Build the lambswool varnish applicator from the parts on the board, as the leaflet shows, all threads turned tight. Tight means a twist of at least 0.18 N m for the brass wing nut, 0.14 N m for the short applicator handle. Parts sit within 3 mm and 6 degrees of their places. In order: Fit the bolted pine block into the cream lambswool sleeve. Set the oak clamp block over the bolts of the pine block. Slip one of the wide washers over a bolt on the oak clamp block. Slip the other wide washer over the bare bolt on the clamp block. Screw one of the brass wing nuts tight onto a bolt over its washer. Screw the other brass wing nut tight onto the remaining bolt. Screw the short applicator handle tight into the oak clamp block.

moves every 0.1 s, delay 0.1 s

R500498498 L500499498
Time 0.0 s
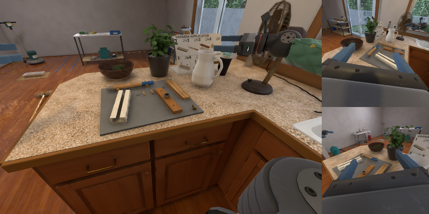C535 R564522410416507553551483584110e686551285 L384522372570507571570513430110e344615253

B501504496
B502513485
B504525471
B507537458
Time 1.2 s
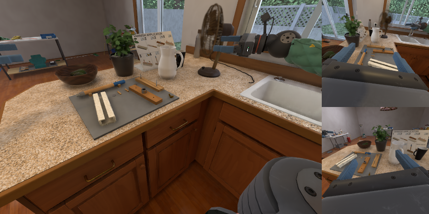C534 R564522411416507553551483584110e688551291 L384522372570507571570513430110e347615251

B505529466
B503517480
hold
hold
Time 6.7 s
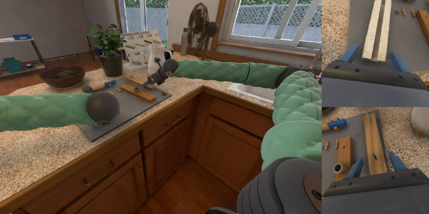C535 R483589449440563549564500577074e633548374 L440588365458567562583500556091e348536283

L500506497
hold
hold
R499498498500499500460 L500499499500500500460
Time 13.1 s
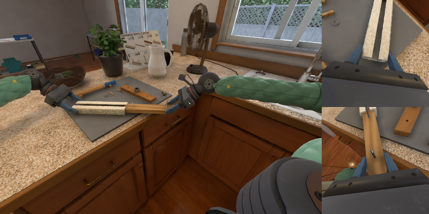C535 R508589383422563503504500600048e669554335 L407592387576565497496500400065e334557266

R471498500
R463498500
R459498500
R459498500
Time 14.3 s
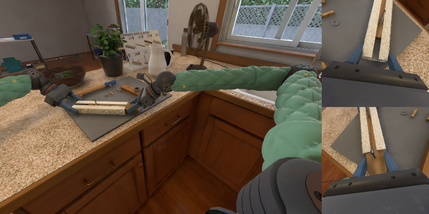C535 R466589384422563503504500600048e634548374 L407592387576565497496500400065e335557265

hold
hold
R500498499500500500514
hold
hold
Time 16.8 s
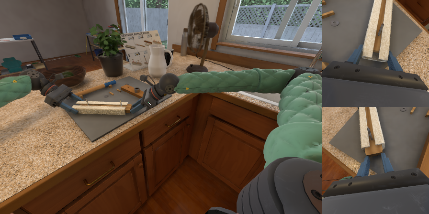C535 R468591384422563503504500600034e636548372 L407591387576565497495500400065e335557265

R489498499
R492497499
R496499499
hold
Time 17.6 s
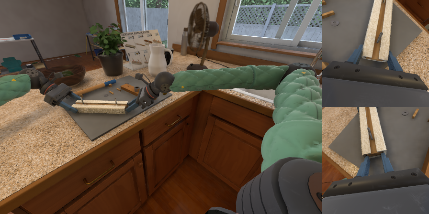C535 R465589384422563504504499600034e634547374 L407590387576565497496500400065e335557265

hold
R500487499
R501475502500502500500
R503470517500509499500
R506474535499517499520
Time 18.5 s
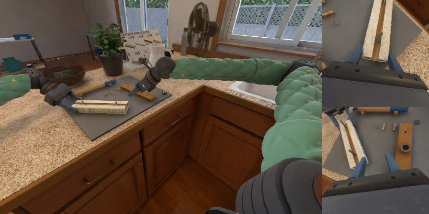C535 R468577404428564526534501594054e633543374 L407590387576565497496500400065e335557265

R508494540501520500500
R506495528501514499500
R503496514500507499500
R501498503500503500500
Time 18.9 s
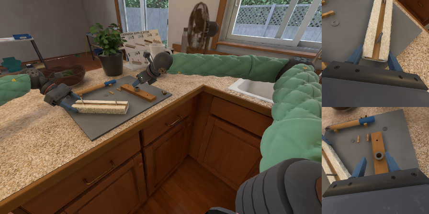C535 R472575423439565546561500579054e630542376 L407590387576565497496500400065e335557265

hold
hold
R499498498
hold
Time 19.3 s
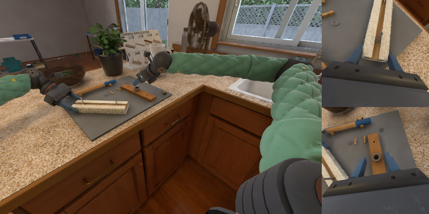C535 R473575424440565548563501578054e630542376 L407590387576565497496500400065e335557265

hold
hold
R494505503501499500500
R489512507
R489518507
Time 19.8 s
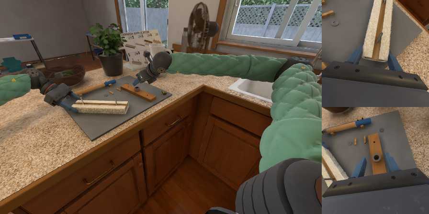C535 R472576425440564548563500578054e629542377 L407590387576565497496500400065e335557265

R492518504
R496517501
R499513499
R500506498
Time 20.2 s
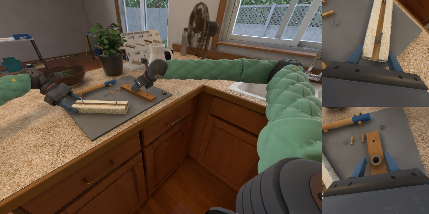C535 R468585427440564548562500578054e626545379 L407590387576565497496500400065e335557265

hold
hold
R499498499500500500460
R500498499500500500460
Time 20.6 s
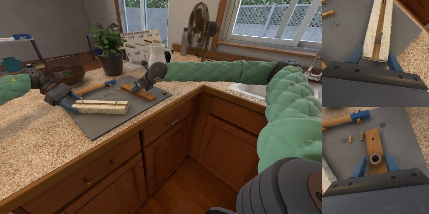C535 R468586427440564548562500578054e626545379 L407590387576565497496500400065e335557265

R500498499500500500460
R500498498500500500460
R499498498501500500490
R500498498501500500490
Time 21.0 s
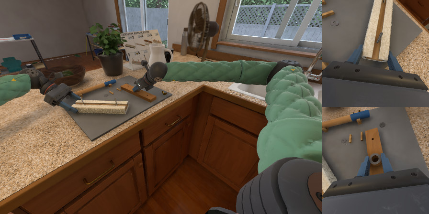C535 R468586427440564548562500578032e626545379 L407590387576565497496500400065e335557265

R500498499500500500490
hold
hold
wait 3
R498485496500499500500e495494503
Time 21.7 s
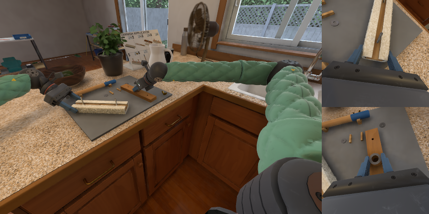C535 R468586427440564548562500578032e626545379 L407590387576565497496500400065e335557265

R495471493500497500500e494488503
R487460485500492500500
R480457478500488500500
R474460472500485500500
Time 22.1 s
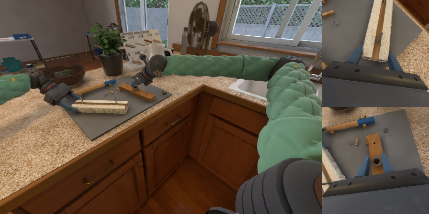C535 R466576424437564544558500582032e625541379 L407590387576565497496500400065e335556265

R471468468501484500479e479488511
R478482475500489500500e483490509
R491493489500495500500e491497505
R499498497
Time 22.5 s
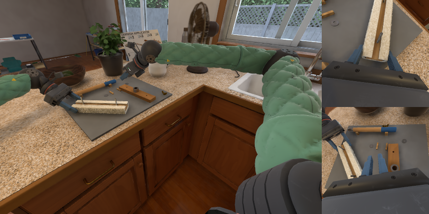C535 R455563413430564530540500592000e619535383 L408590387576565497496500400065e335556265

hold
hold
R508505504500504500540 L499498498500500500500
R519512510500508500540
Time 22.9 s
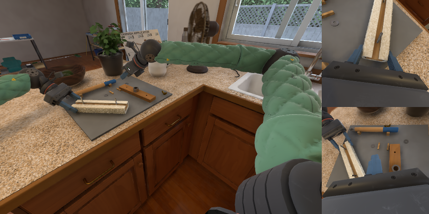C535 R455563413429564530539500592000e619535382 L408590387576565497496500400065e335556265

R529518515500512500540
R532520517500513500538
R527517514500511500500
R519512510500509500500e507503496
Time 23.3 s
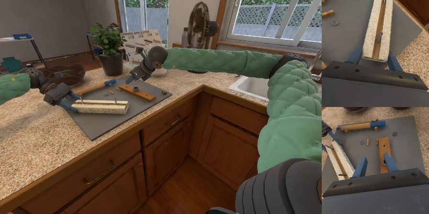C535 R467572420436564542555500584054e628541377 L407590386576565497496500400065e335556265

R510505505
hold
hold
hold
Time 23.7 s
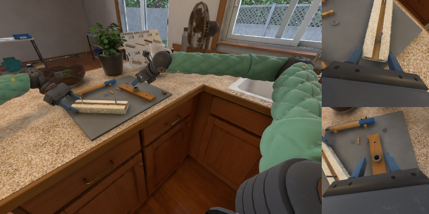C535 R471574423438564545559500580054e630541376 L407590386576565497496500400065e335556265

hold
R494505502e488498508
R490513506500501500500e484498511
R490518507 L500499499
R493520505
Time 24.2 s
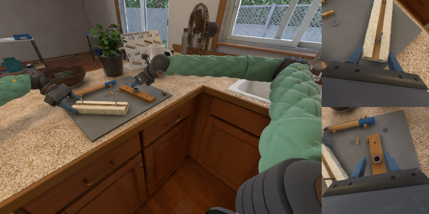C535 R469579424438564546560500580054e627542378 L407592387575566497496500400065e335557265

R496516501
R499514499
R500506499
hold
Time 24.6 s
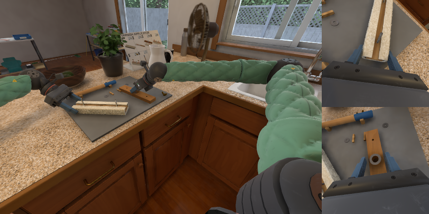C535 R467587426439564546560500580054e626545379 L407592387575566497495500400065e335557265

hold
R500498498500500499460
R500498498500500499460
R500498498500500500460
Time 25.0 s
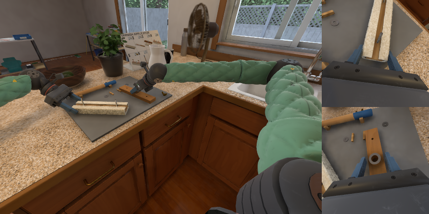C535 R467587426439565546560500580044e625544380 L407592387575566497496500400065e335557265

R500498499500500500460
R500498499500500500490
R499498499500500500490
R499498498501500500490
hold
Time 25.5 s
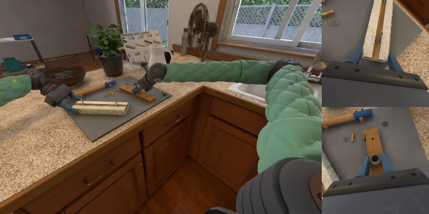C535 R467587426439565546560500580032e625544380 L407592387575566497496500400065e335557265

hold
R500498499
hold
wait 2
R498484497500499500500
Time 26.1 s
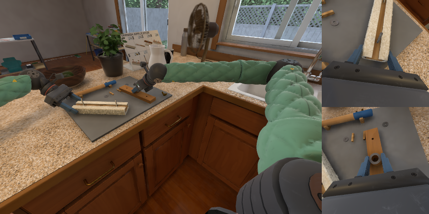C535 R467587426439564546560500580032e625545380 L407592387575566497496500400065e335557265

R495468494500497500500e494489503
R489455487500493500500e492485504
R483449480500489500500e487484506
R478449475500486500500e486482507
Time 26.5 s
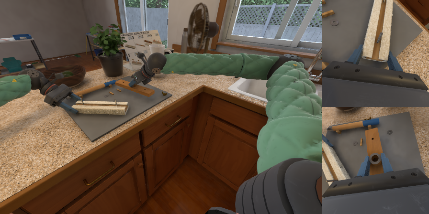C535 R463571421435565539552500586032e623539380 L407592386575566497496500400065e335557265

R474455472500485501500
R468471466500485501500
R463486460500485500500
R460496455500485500500e465494517
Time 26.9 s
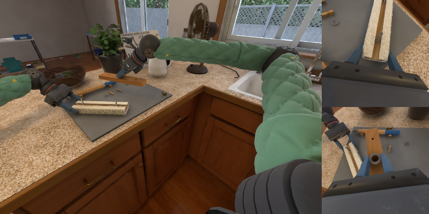C535 R450558407428565524531500595032e615533384 L407592387575566497496500400065e335557265

R460502455500485501500e464494516
R463511459500486501500e466499515
R467520463500487500500
R477522473500490500500
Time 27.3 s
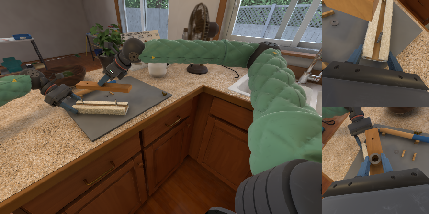C535 R435562391424565510513500599032e605530389 L407591387575566497496500400065e335556265

R487516484500494500500
R495508492500497500500
R499502496
hold
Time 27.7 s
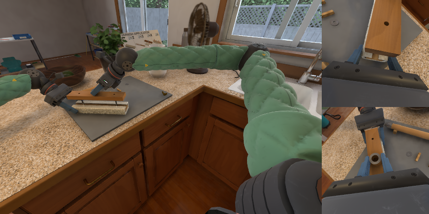C535 R430569385424565503505501600032e598533392 L408591387575566497496500400065e335556265

hold
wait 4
R500498499501500501500
R501499499
R501501499
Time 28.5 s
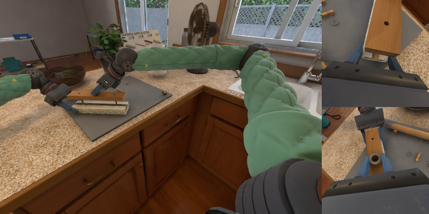C535 R430568386424564503505500600032e598533392 L408591387575566497496500400065e335556265

R500503499
R499504498
R500504498
R500504498
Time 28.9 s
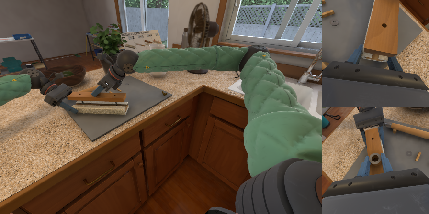C535 R430570386423564504505500600032e599534392 L408591387575566497496500400065e335556265

R500504498
R500504498
R500504498
R500503499
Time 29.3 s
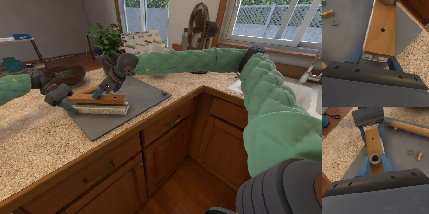C535 R431573386423564504505500600032e599536392 L408591387575566497496500400065e335556265

R500503499
R500504498e494501502
R500504498
R500503498
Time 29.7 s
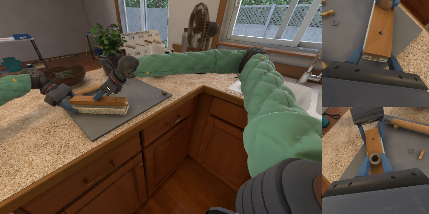C535 R431576386423564504505500600032e599537392 L408591386575566497495500400065e335557265

R500504498
R500504499
R500504499
R500502498
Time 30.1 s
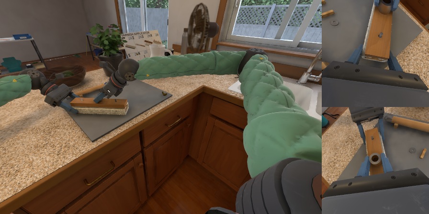C535 R431578386423564504505500600032e599538392 L408592387575566497496500400065e335557265

R500498498
hold
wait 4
R500498499500500500516
R499499499
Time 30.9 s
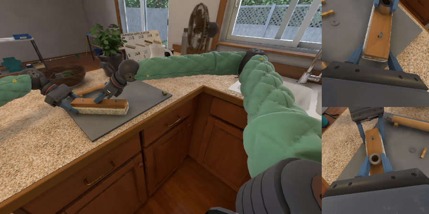C535 R431579386423564504505500600032e599538392 L408592387575566497496500400065e335557265

R499499498
R500499498500500499500
R500498498
R500490499
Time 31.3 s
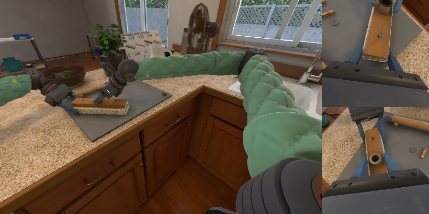C535 R431579386424564504505500600048e598538392 L408592387575566497496500400065e335557265

R500477499
R502465506
R505458516501500501492e501490498
R509465532e506494497
